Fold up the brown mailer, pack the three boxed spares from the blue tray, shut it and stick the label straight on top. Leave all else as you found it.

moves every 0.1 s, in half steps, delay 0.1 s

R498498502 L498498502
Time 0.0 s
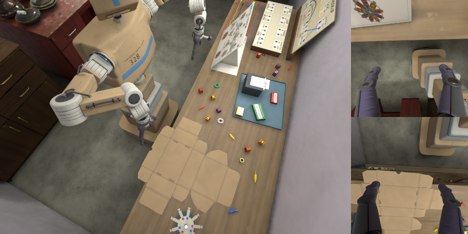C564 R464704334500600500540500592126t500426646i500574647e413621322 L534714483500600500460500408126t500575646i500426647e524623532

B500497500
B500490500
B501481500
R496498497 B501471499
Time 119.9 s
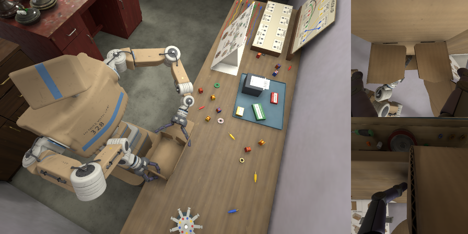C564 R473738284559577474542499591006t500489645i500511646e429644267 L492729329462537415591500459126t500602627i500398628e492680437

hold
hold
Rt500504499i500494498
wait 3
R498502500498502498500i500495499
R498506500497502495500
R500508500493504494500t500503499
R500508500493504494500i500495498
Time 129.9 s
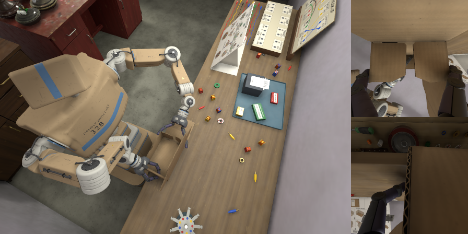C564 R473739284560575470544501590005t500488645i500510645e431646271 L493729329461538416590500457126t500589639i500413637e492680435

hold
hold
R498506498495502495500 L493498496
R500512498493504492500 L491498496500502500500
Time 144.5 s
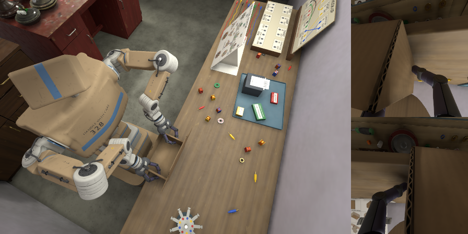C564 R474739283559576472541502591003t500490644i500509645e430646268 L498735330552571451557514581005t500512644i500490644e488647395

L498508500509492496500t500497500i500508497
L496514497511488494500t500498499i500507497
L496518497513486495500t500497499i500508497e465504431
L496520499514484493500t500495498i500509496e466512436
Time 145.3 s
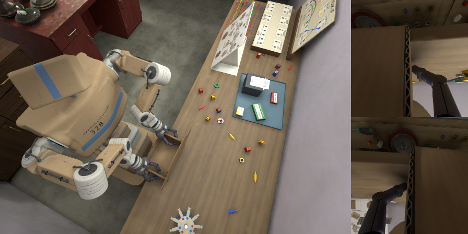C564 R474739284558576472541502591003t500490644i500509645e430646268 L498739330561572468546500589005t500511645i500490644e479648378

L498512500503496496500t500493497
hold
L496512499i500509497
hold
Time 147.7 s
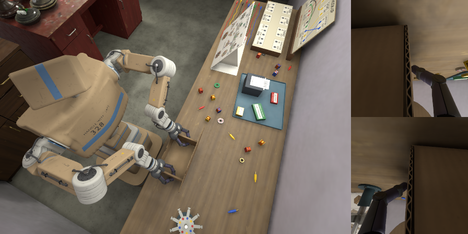C564 R494736281560576474538502593004t500489645i500509645e429646265 L516735329562573471543499590005t500511646i500489645e485647387

hold
Lt500493497i500508497
hold
B502503500
B509511500
B519522500
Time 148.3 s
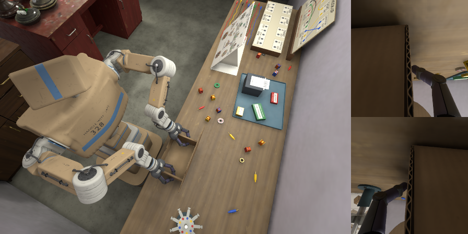C564 R494736281560576474538502593004t500489645i500509645e430647266 L516735329562573471543499590005t500511646i500489645e485647387

B528532499
B534539499
B536541500
B534538500
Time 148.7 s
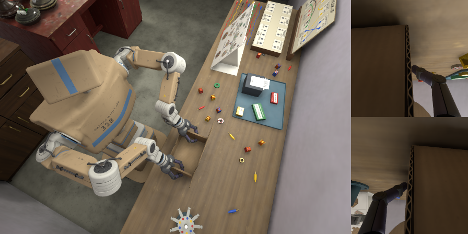C564 R508736288560576474538502593004t500489645i500509645e444647273 L531735335562573471543499590005t500511646i500490645e500648394

B529532500
B520522500
L492494498 B509511500
hold
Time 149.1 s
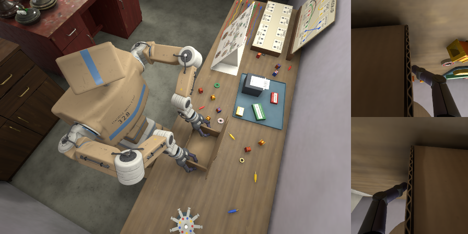C564 R525736295560576473538503593004t500489645i500509645e460647279 L547735343562573471543499590005t500511646i500489645e516647401

hold
hold
hold
hold
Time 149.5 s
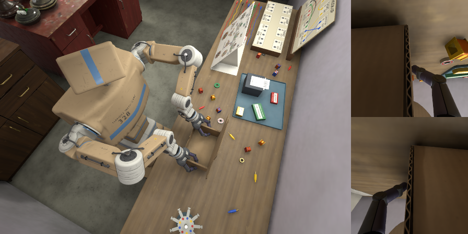C564 R525736295560575474538502593004t500489645i500509645e461647280 L547735343562573471543499590005t500511646i500490645e516647401

hold
hold
R498500500 L498500500
R498504500 L500504500
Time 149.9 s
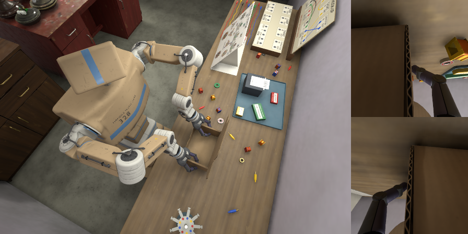C564 R525736295560576474538502593004t500489645i500509645e461647280 L547735343562573471543499590005t500511646i500490645e516647401

R498508500 L500510498
R498510500502500502500 L498512500
R498510500 L498510500
R498508502 L498508500
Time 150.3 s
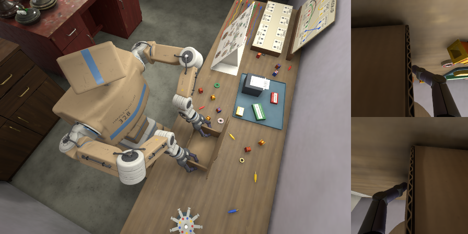C564 R525738295559576474538502593004t500489645i500509645e461648280 L547737343562573471543499590005t500511646i500489645e517649401

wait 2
Lt500491496i500510496
Lt500490495i500512495
Lt500492496i500510496
R500498502498500498500 L498496502t500497499i500503499
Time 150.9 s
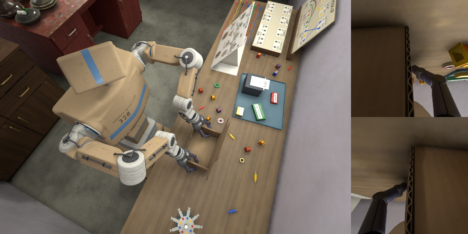C564 R525739295559577474538502593004t500489645i500509645e461649279 L548738342562573471543499590005t500511645i500490645e517650400

R500498502499502496500 L498492502t500501500i500499500
R500498500497504493500 L498486502500500502500t500503500i500497500
R500498500496506491500 L498476500503500507500t500505500i500495500
R500498498496506491500 L498460500508498520500t500514500i500485501
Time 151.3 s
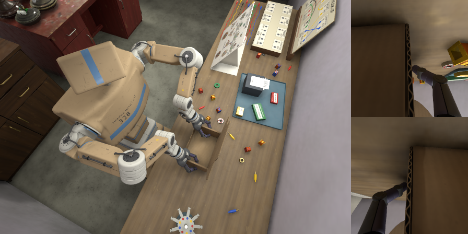C564 R525739295560575473539502592004t500489645i500510645e462649280 L547737343561574471543499590010t500514646i500487645e517649401

R502498498495506493500 L498446502511498533500i500488501
R502500498 L497430505509500543500t500508500
R502500498497504495500 L496420511504506548500
L496408520490512549500e510462582
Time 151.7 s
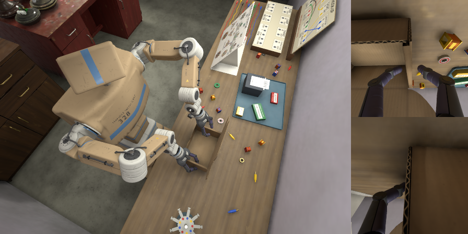C564 R526739295561573471542502591004t500490645i500510645e462650282 L546726343541588477543504590034t500526646i500475646e517642406

L500402529474516548500e516474610
L508394540456520544500e520496641
L516392548445522540500
L521400545441526530500
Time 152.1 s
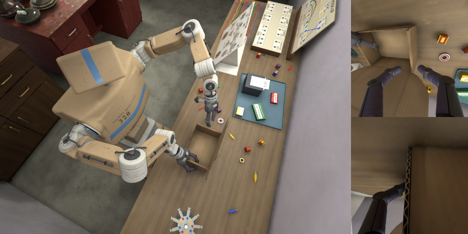C564 R526739295561573471542501591004t500490645i500510645e462650281 L546706349508589454547537580035t500526646i500475646e520636428

L523410535443532517500
L525428519452540494500
L525448505461544471500
L526462493467546454500
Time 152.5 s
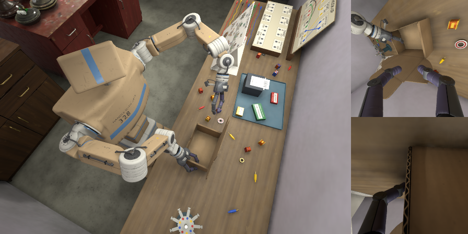C564 R526739295561573471542501591004t500490645i500510645e462650281 L551689354489567426561563548035t500526646i500475646e520643449

L527468489470546449500
L527470487470546447500
R498502498 L529470488469546444500
L527468487469546444500
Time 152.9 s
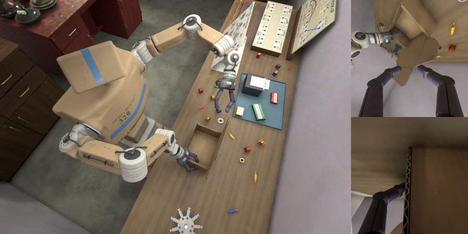C564 R526739295561573471542501591004t500490645i500510645e462650281 L557682352484554418590542510035t500526646i500475646e521645449

L528468485468546446500
L521474480469542453500
L512482474469534461500
L496494460470520477500
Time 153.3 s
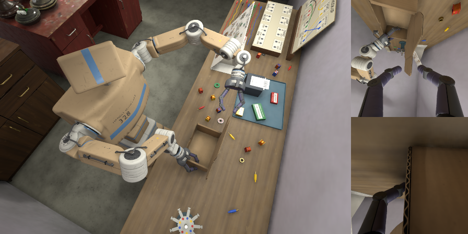C564 R526739295561573471542501591004t500490645i500510645e462650281 L562677348475543413597506475035t500526646i500475646e523647442

L483504454473508494500
L480508457477502503500
L484506470483500505500
L489502483
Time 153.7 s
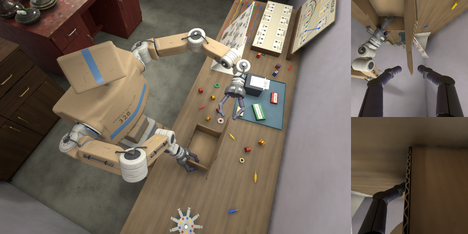C564 R526739295561573471542501591004t500490645i500510645e462650281 L560677340471528409595496468035t500526646i500475646e526656438

hold
hold
hold
L493496492t500495500i500504500
L489498483
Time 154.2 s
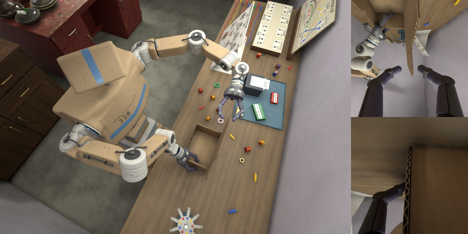C564 R526739295561573471542501591004t500490645i500510645e462650281 L560677339471526408595496469035t500526646i500475646e526658438

L485498474i500504500
L483498472t500496500i500504500
L485498476t500496500i500504500
L491498486t500496500i500504500
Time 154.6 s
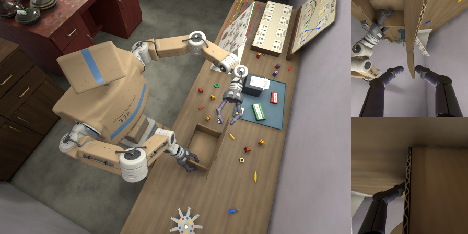C564 R526739295561573471542501591004t500490645i500510645e462650281 L557678334471526408595496469024t500520646i500480646e526658436

L495498493t500496500i500504500
L496498499498500498500t500496500i500504500
L492498500495502487500t500496500i500504500
L489498504490502471500t500496500i500504500
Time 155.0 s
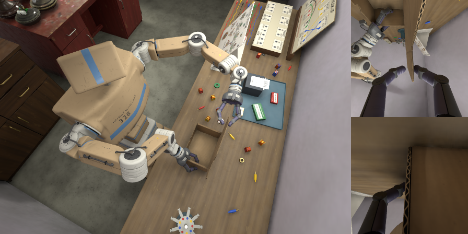C564 R526739295561573471542501591004t500490645i500510645e462650281 L557678332471526408595495469014t500515646i500484646e526658435

L483500505484502452500t500495500i500504500
L480502508479504436500t500495500i500504500e497492534
L478504508474506429500t500501500i500504500e493492533
L478508508473506425500t500502500i500504500e495504532
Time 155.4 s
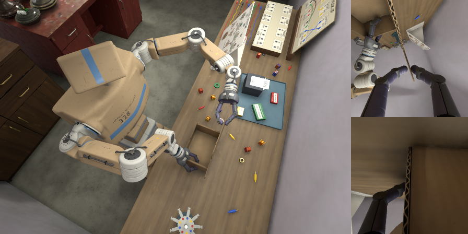C564 R526739295561573470542501591004t500490645i500510645e462650281 L554678334478523405585457469005t500510646i500489646e526657442

L478512508472506427500i500505500e499512524
L480516508470506426500i500505500
L482520507470506426500t500498499i500501499
L482524507470504426500t500487494i500513493
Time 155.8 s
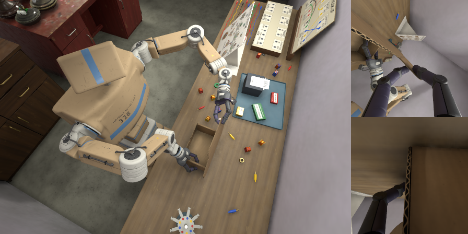C564 R526739295561573471542501591004t500490645i500510645e462650281 L551681335484514402550416480006t500515647i500493647e525658448

L485528505468504426500t500475488i500525484
L489532504468504428500t500469483i500534477
L493536503470502428500
L496536501468502428500i500532478
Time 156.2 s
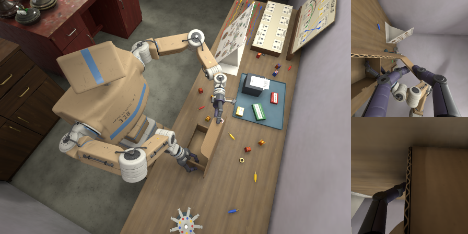C564 R526739295560574471542501591004t500490645i500510645e462650281 L548686336484500401500400500000t500512646i500495645e525665449

L500534500468500428500t500474485
L504536499468500428500i500530479
L509536498472500437500
L511536496478500450500
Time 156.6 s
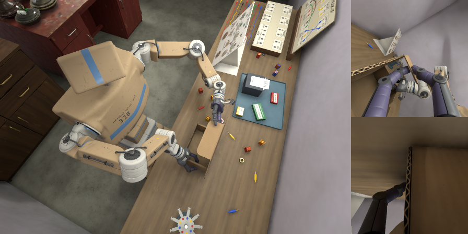C564 R526739295560574471542501591004t500490645i500510645e462650281 L549692336480486403452415522000t500511645i500497645e526676443

L513530495490498478500
L513526495502498502500
L511518496507500514500
L506512499508500518500
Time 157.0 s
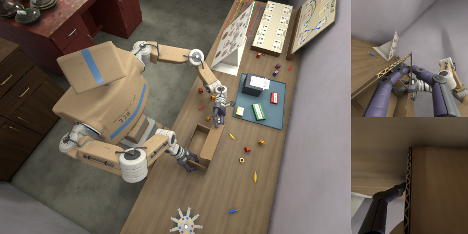C564 R526739295560574471542501591004t500490645i500510645e462650281 L551697335479483404442423527000t500511645i500498644e525685437

L500504502513500525500
L491496506519500537500e506466522
L484484509524500550500
L481476510530500561500t500476486i500528480
